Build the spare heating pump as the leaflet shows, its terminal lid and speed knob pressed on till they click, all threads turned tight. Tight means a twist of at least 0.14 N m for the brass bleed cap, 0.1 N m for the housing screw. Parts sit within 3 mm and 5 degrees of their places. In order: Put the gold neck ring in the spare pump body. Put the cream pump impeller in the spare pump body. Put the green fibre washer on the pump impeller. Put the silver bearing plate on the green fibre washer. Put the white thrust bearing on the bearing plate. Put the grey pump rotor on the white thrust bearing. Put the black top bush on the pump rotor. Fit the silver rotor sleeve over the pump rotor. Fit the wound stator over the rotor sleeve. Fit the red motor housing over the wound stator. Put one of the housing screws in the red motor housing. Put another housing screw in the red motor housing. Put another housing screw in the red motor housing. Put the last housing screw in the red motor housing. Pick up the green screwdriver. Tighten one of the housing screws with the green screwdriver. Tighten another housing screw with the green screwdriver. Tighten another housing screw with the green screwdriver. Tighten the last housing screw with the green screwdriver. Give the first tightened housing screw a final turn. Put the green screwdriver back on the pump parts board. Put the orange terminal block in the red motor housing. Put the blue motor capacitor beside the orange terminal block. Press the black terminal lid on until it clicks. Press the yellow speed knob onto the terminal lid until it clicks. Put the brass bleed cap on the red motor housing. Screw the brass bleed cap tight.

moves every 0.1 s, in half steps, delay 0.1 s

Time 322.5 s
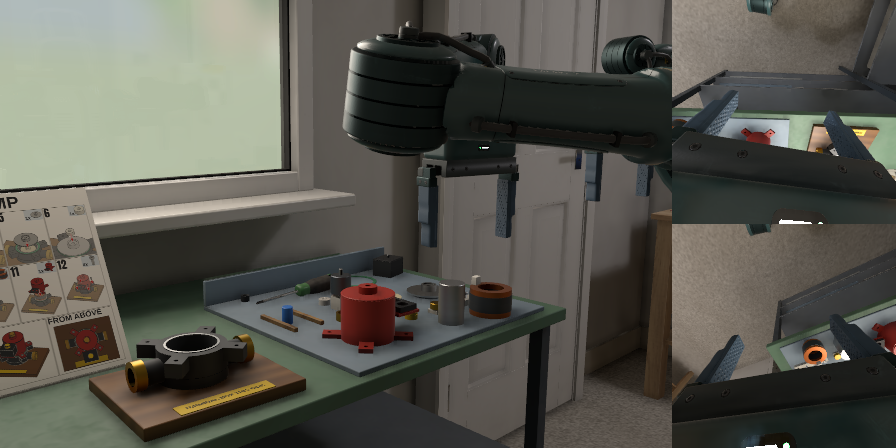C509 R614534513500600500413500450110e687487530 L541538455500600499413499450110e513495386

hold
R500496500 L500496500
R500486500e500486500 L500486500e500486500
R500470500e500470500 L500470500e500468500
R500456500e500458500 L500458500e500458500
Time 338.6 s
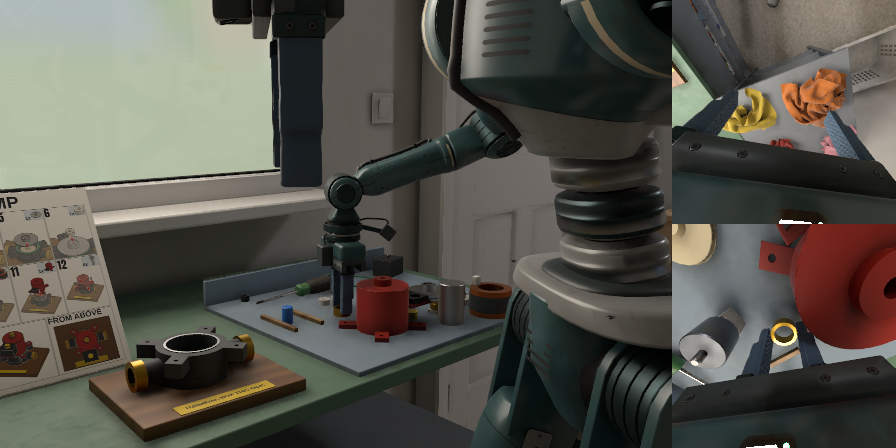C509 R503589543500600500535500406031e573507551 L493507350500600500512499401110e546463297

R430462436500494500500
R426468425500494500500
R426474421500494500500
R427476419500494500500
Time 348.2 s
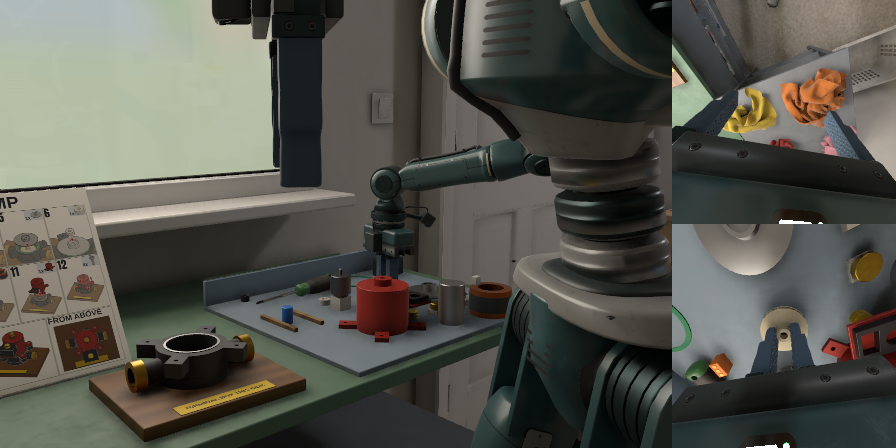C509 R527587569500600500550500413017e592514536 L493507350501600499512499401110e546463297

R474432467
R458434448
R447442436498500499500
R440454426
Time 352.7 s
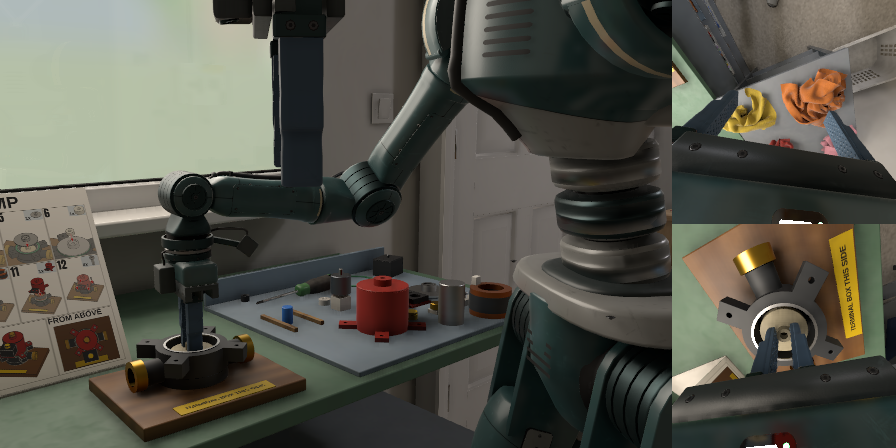C509 R450582474501600500550499413017e514531513 L493507350500600500512499401110e546463297

R500500500
hold
hold
hold
R500500500500500500523
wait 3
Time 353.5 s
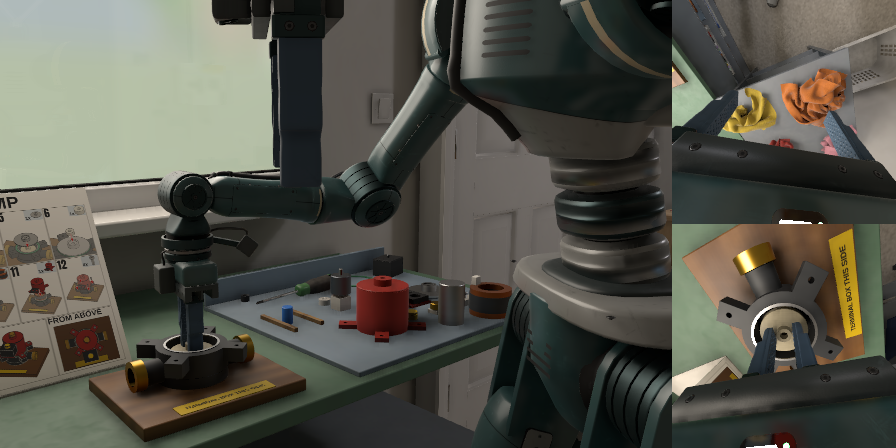C509 R450582474501600500549499413027e514532513 L493507350501600500512499401110e546463297

hold
hold
R500496500
R500482500
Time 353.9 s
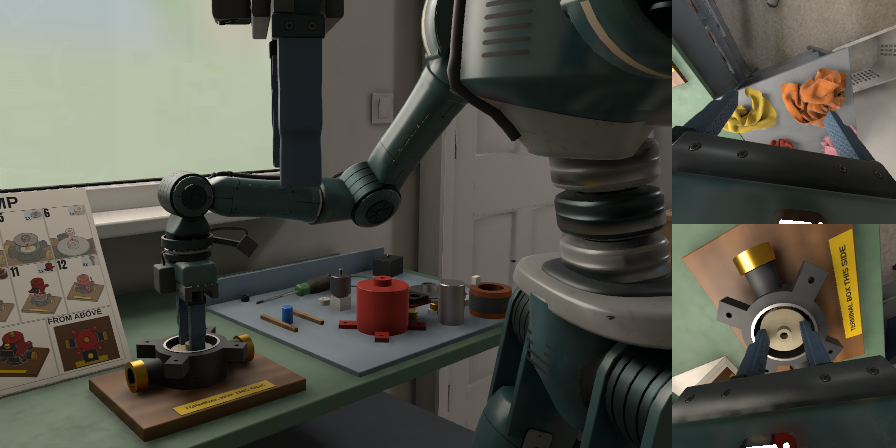C509 R450582474501600500550499413040e514532513 L493507350500600500512499401110e546463297

R503472510498502499500
R514474532498506499500
R527480558500510500500
R538484581500514500500
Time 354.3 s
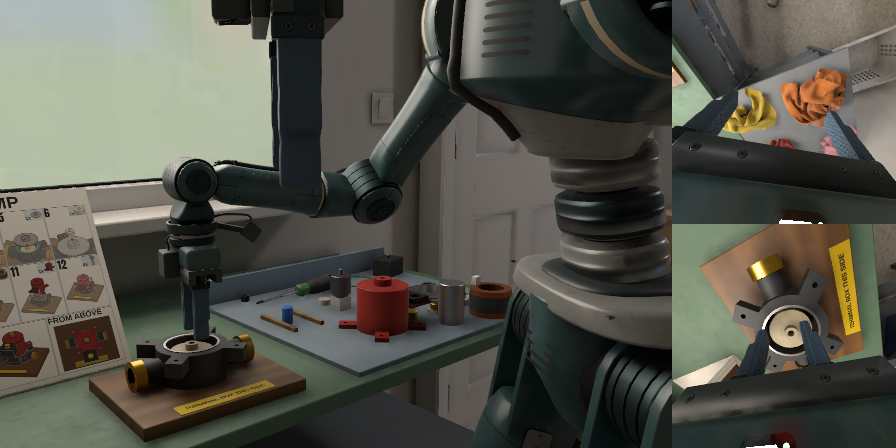C509 R452577478501600499547498412040e515531516 L493507350501600500512500401110e546463297

R543488594500516500500
R546492601501518498500
R546492601501518498500
R546494604500518500500
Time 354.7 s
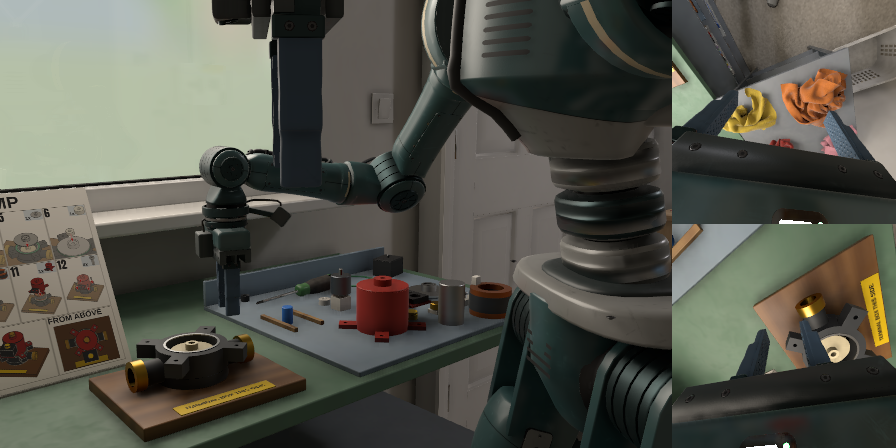C509 R461575499501600499536499407040e526528530 L493507350501600500512500401110e546463297

R546496601500518500500
R546496601500518500500
R546498601500518500500
R546498601500518500500
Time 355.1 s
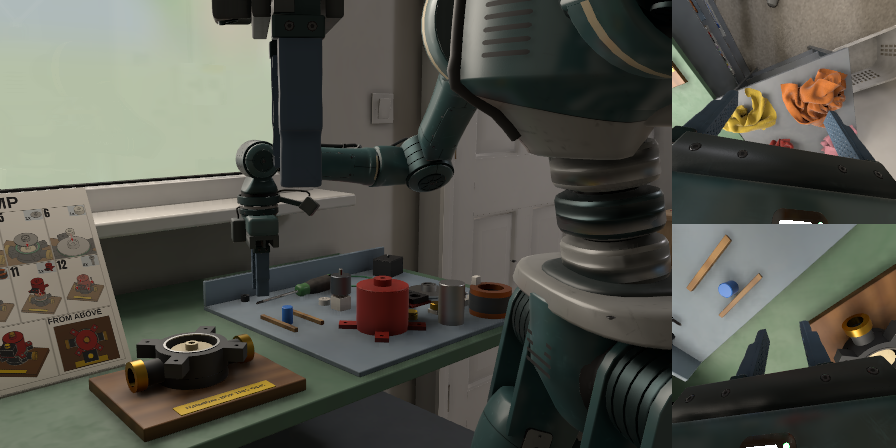C509 R471573520501600499523499403040e540521543 L493507350501600500512500401110e546463297

R546500601501518498500e561470528
R546502601503518500500
R548502602502518501500
R545502603500518500500
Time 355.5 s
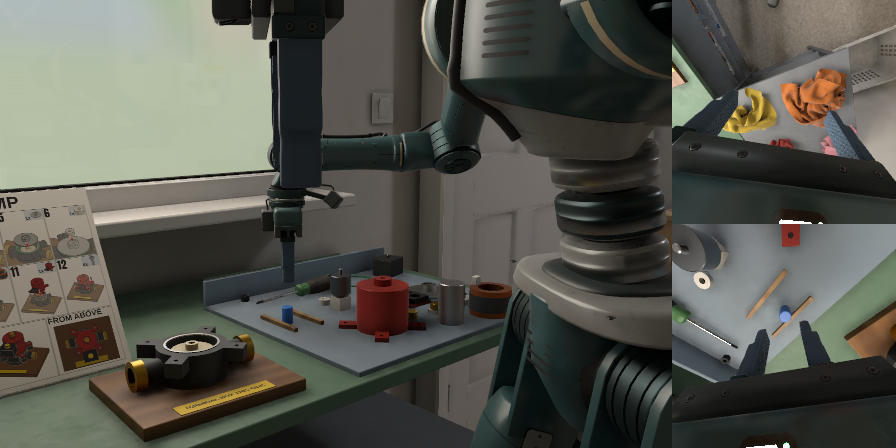C509 R481574542500600499510499400040e554514549 L493507350501600500512500401110e546463297

R545504603501518498500
R546506601501518498500
R546506601502518501500
R548508602502518501500
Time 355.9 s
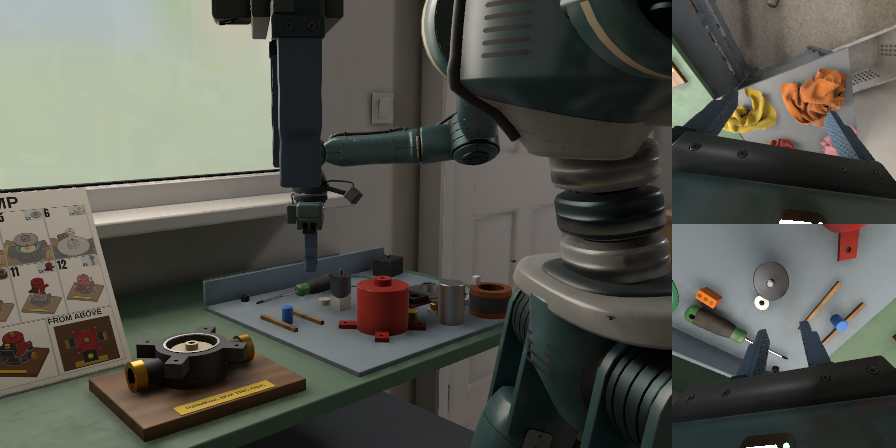C509 R491574564500600499496499400040e563511551 L493507350500600500512500401110e546463297

R546510604501518498500
R545512603501518498500
R544512600503518500500
R546516601502518501500
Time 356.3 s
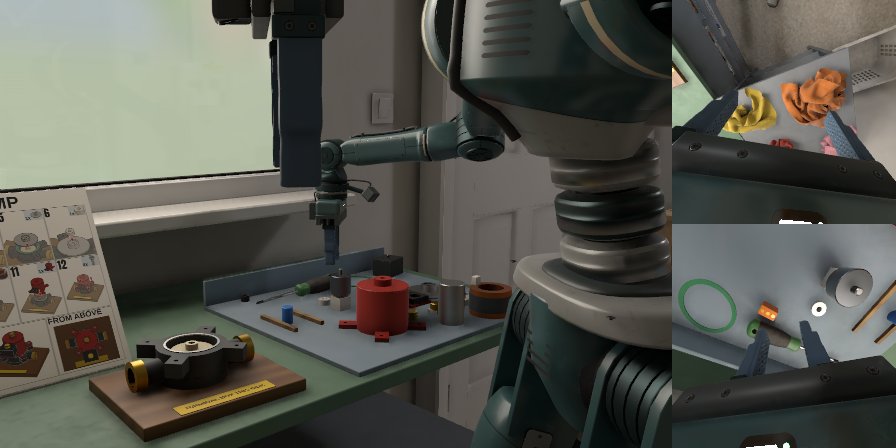C509 R501576586500600499483499401040e566509551 L493507350500600500512500401110e546463297

R544522600500516500500
R541528595501516498500
R535534581503516500500
R524538559503514500500
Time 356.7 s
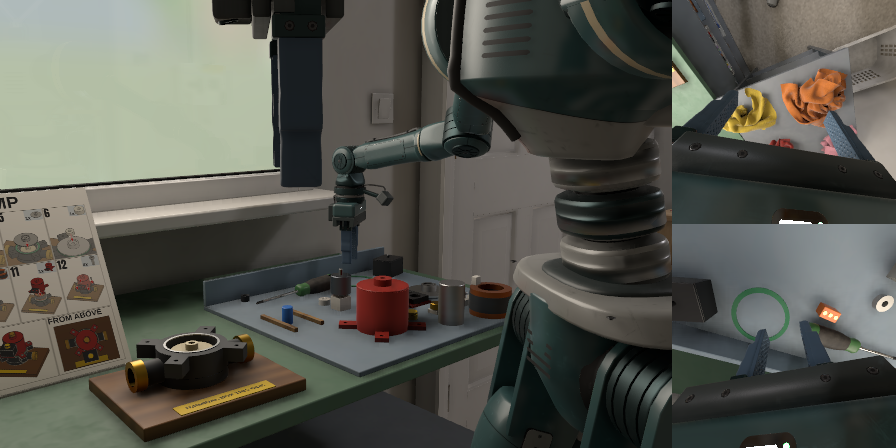C509 R511581606500600499471499404040e561508553 L493507350500600500512499401110e546463297

R515536535503508500500
R504520515
R499506504500502500500
hold
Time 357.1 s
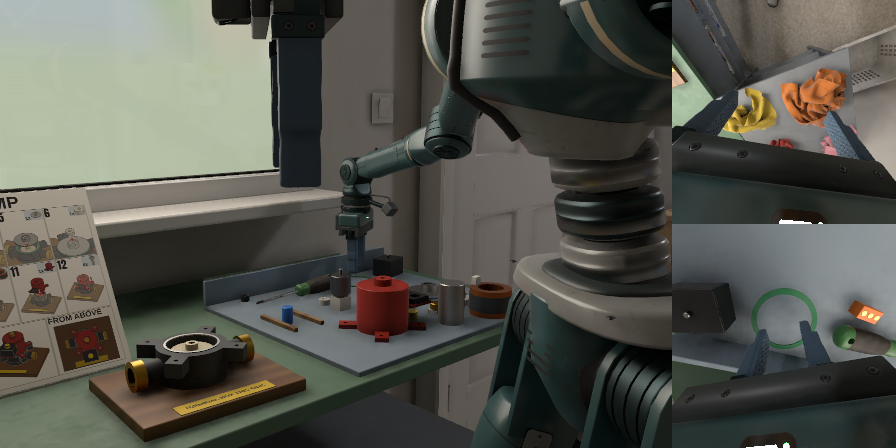C509 R513587613500600500466500406040e553508553 L493507350500600500512499401110e546463297

R500500500
hold
R500502500500500500540
R498504499500500500540
R500508500500500500540
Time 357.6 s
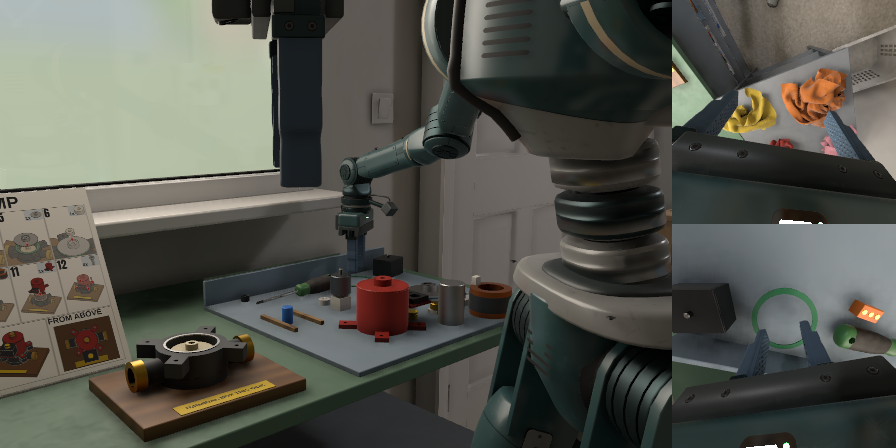C509 R513587613500600499465499406044e552508554 L493507350500600500512499401110e546463297

R500508500500500500540
R500508500500500500540
R500508500501500498537
R500510500
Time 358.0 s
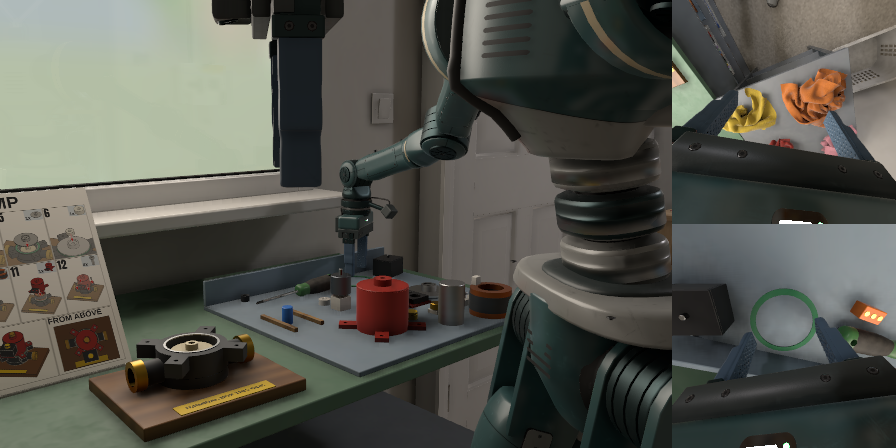C509 R513589613500600499465499406080e551509553 L493507350500600500512499401110e546463297

R500510500
R500508500
R500508500
R501508498
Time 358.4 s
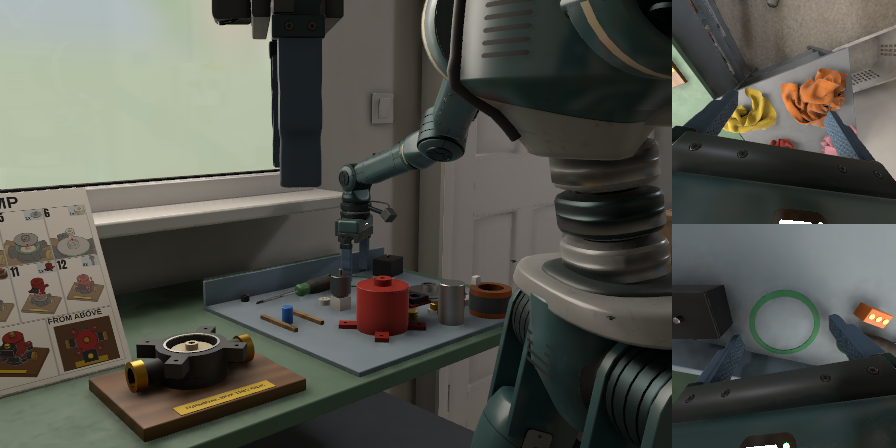C509 R513591613501600500465500406108e549509553 L493507350500600500512499401110e546463297

R501510498
R500510500
R499510502
R500510500
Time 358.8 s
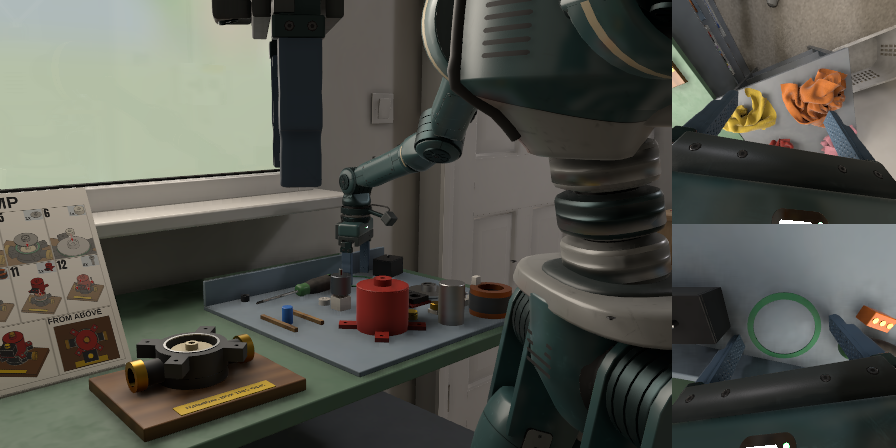C509 R513593612501600500465500406108e548510552 L493507350500600500512499401110e546463297

R500508500
R500506500
hold
hold
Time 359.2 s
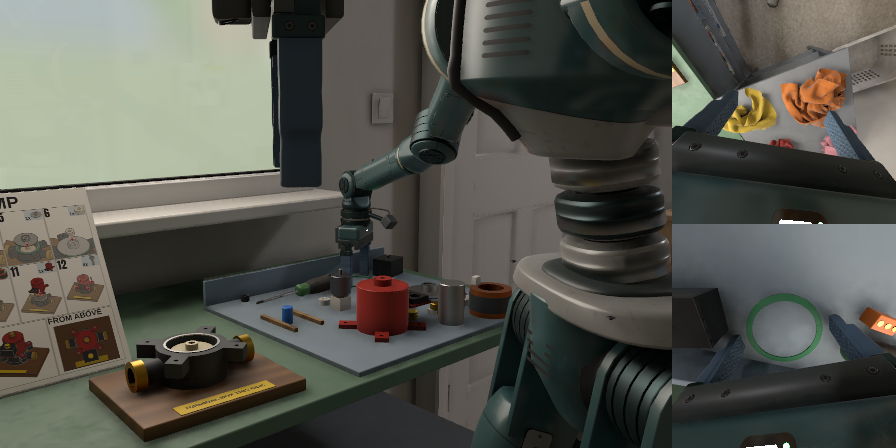C509 R513594612501600500465500406108e546510552 L493507350500600500512499401110e546463297

R500504500499500502500
hold
hold
hold
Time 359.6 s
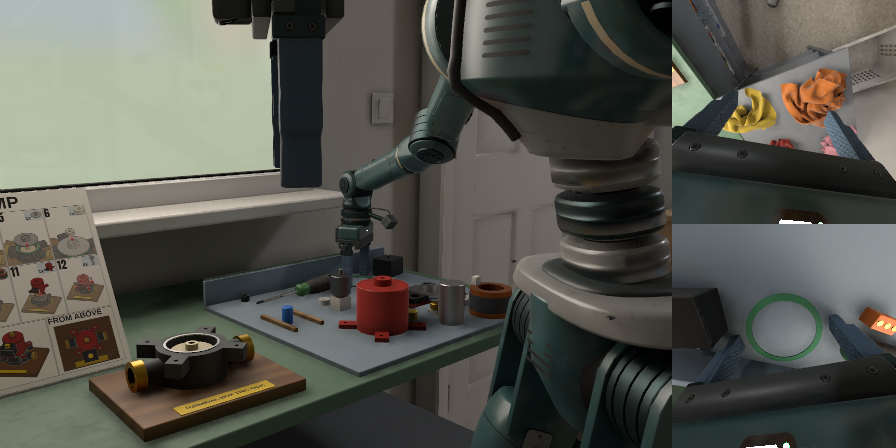C509 R513594612500600499465499406108e546510552 L493507350500600500512500401110e546463297

R500504500500500500481
hold
hold
hold
hold
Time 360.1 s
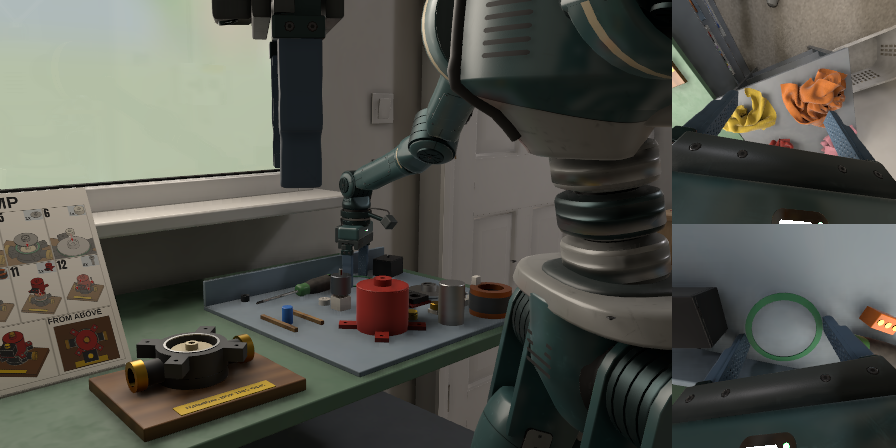C509 R513594612500600499465500406094e546510552 L493507350500600500512500401110e546463297

hold
R501500498500500500495
R501494498
R501482496
R499466487500498500500
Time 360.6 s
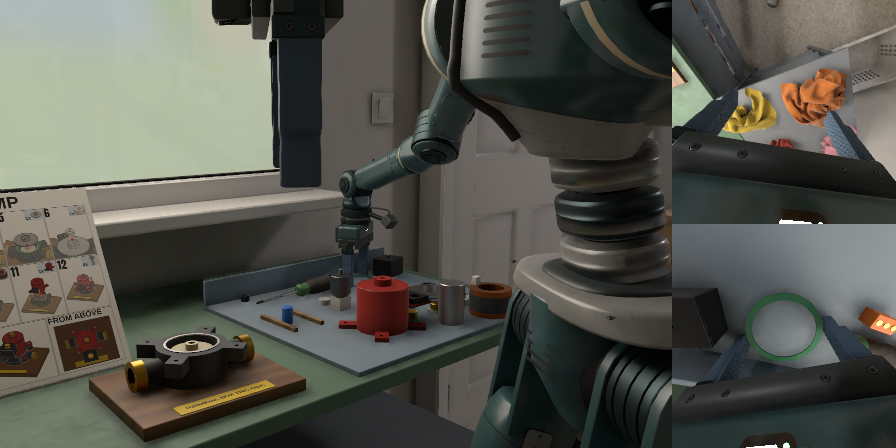C509 R513594612500600499465500406093e547510552 L493507350501600499512499401110e546463297

R495452469499496502500
R490442449497494500500
R481438433498494499500
R473442417498494499500
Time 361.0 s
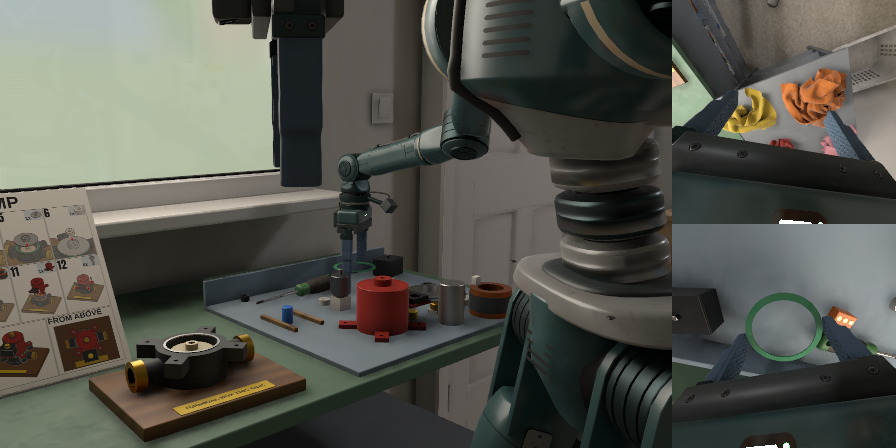C509 R512583605500600499468499405093e560508553 L493507350500600499512499401110e546463297

R464450409500492500500
R459460405500492500500
R455468402497492500500e510500497
R453476400497494500500
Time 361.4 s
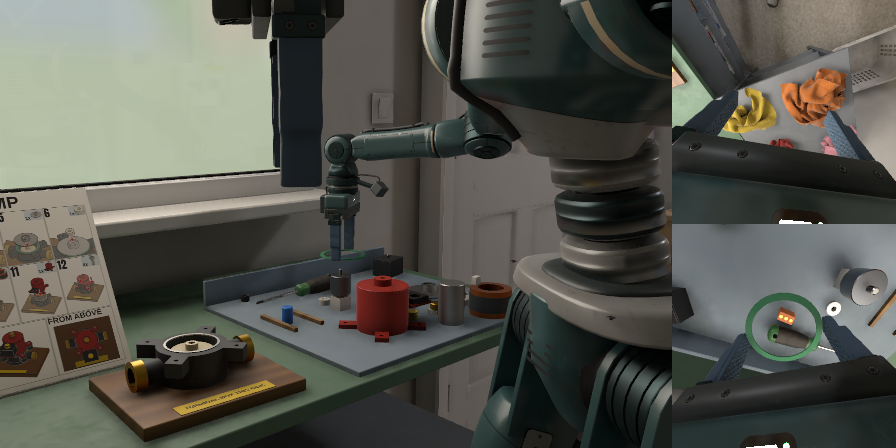C509 R504573586500600500473500404093e569508551 L493507350501600499512499401110e546463297

R450482401497494500500
R450486401498492499500
R449488400500492500500
R450490401499494502500
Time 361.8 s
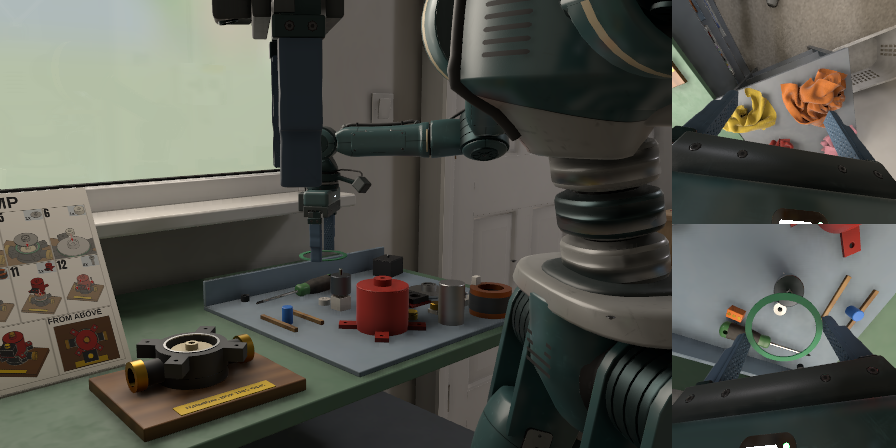C509 R494569565501600500478500402093e568509551 L493507350501600499512499401110e546463297

R449494403499494502500
R448496404500492500500
R447498401498492499500
R449500403497494500500
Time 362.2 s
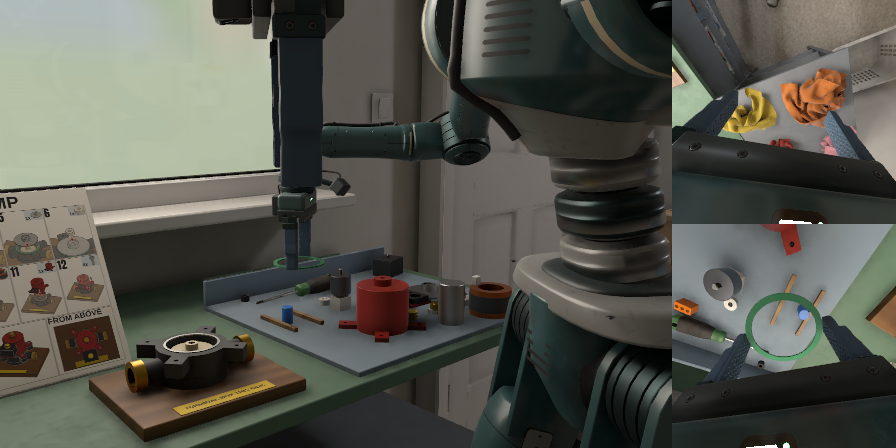C509 R483568544501600500483500401093e559511551 L493507350501600499512499401110e546463297

R449502403499494502500
R449504403499494502500
R449506403500494500500
R449510403498492499500
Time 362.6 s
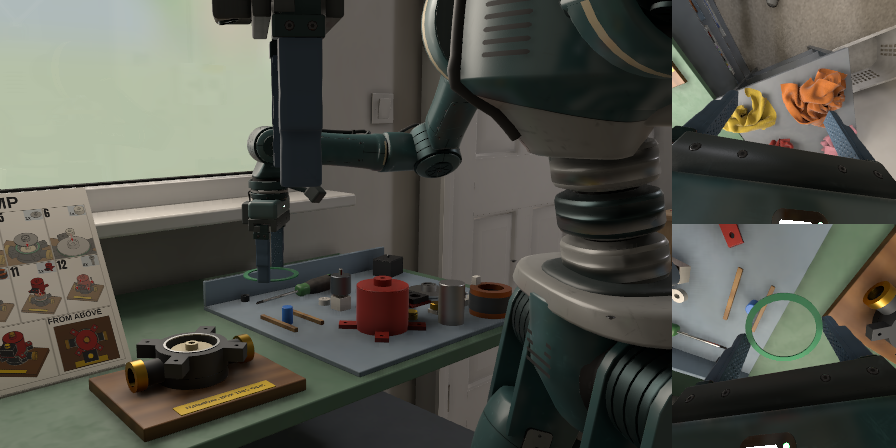C509 R472568523501600500488500401093e545516548 L493507350500600499512499401110e546463297

R451510404497492500500
R449512403499494502500
R449514403500494500500
R452516402500494500500
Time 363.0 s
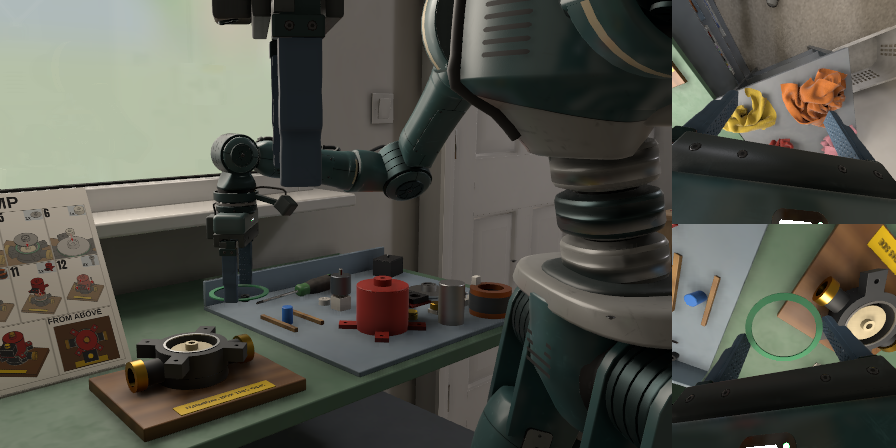C509 R461571502501600500493500400093e530524536 L493507350500600499512499401110e546463297

R455516402499492502500
R458520404499492502500
R467522418500494500500
R481524433500496500500
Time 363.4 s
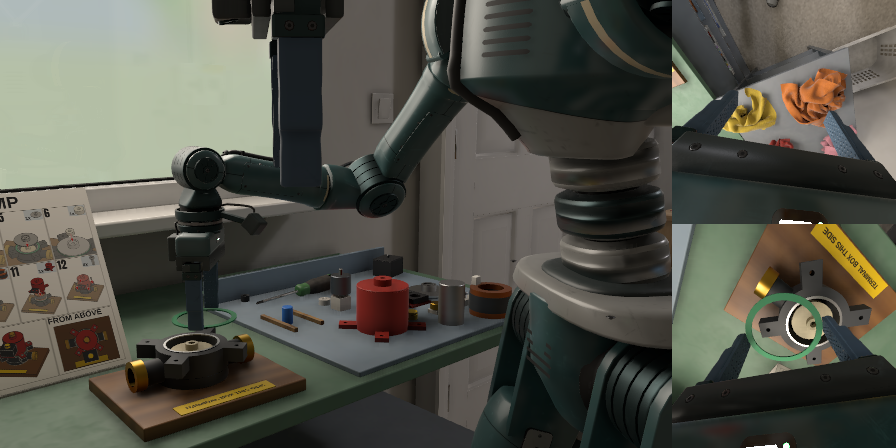C509 R452575482501600500498500400093e517529521 L493507350500600499512499401110e546463297

R492518455
R498508482
R500502497
hold
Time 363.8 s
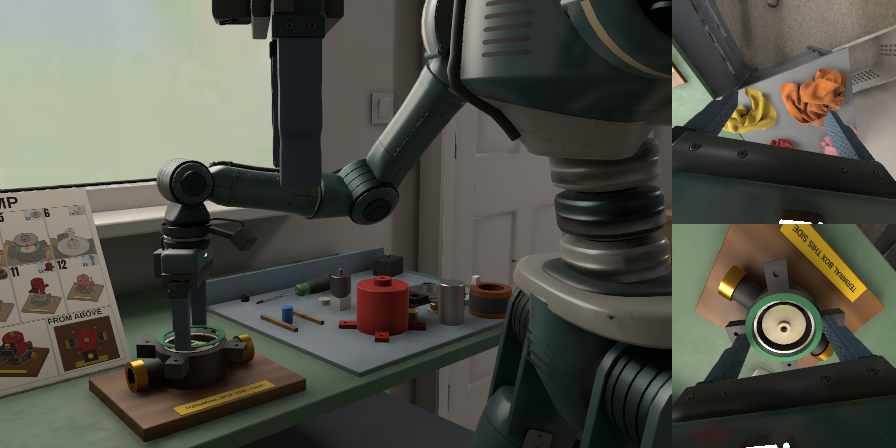C509 R450578474501600500499500400093e513531514 L493507350500600499512499401110e546463297

hold
R500502500
R500504500
R500508500
R500508500
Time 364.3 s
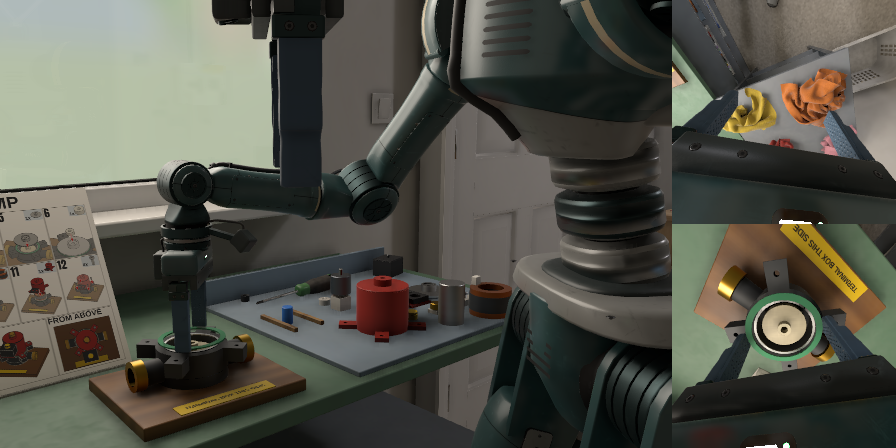C509 R450578474501600500499500400093e513531514 L493507350501600500512499401110e546463297

R500508500
R500508500
R500508500
hold
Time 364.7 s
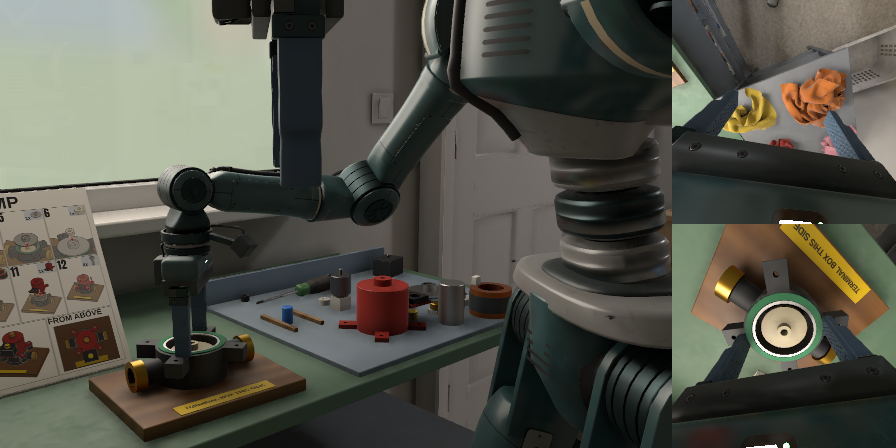C509 R450580474501600500499500400093e513531513 L493507350500600500512499401110e546463297

hold
R500504500500500500510
R500504500500500500508
hold
R499504504
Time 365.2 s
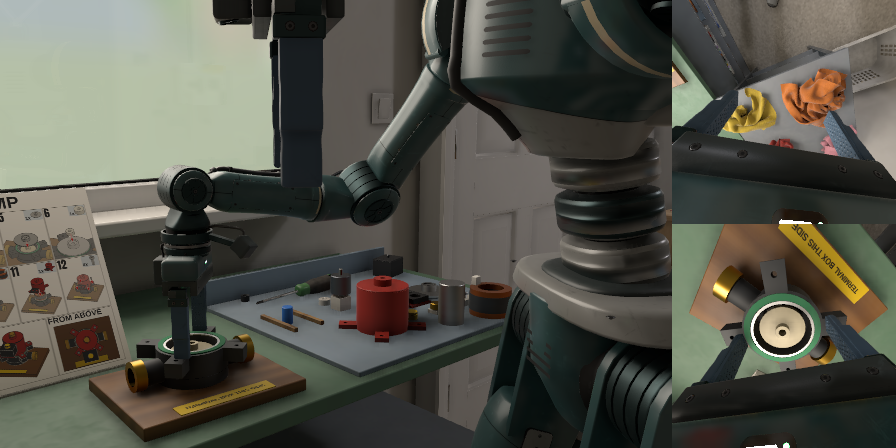C509 R450580474501600500500500400101e513531513 L493507350500600500512500401110e546463297

R499502504
R499498504
R501490506
R514476515500498500500
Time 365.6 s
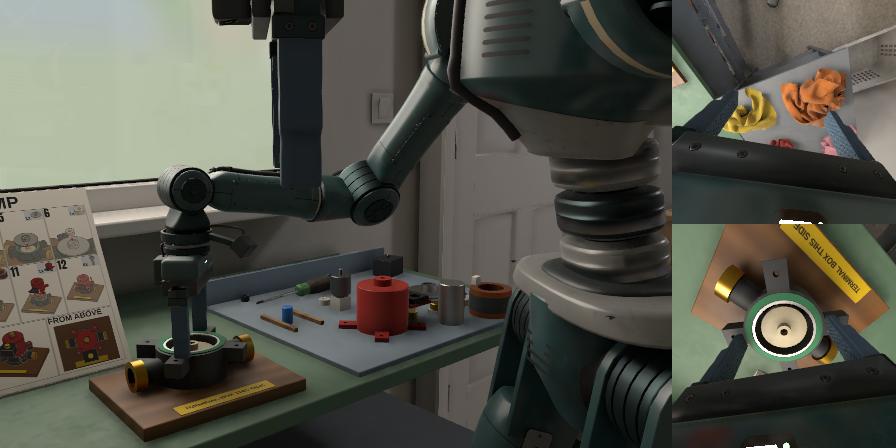C509 R450580474501600500499500400101e513531513 L493507350501600500512499401110e546463297

R528468530500494500500
R546468550500492500500
R559472566500490500500
R567476575500490500500
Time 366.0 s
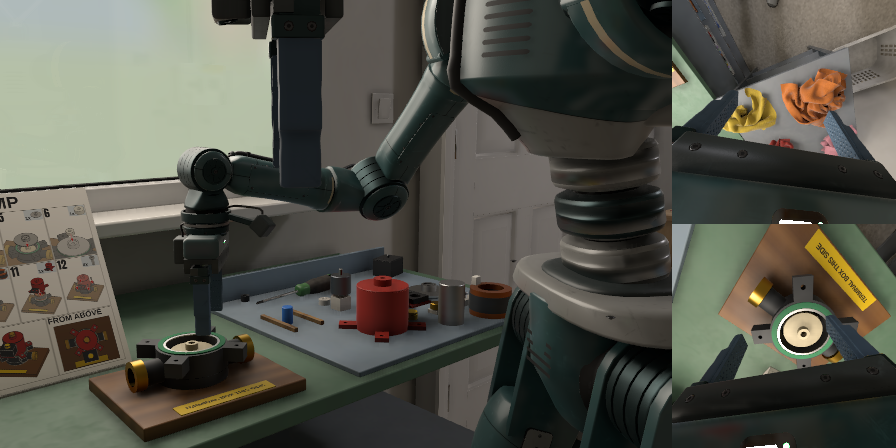C509 R457573482501600500504500400101e518530521 L493507350501600500512500401110e546463297

R572480578500490500500
R572484578501490498500
R571488580501490498500
R573490581500490500500
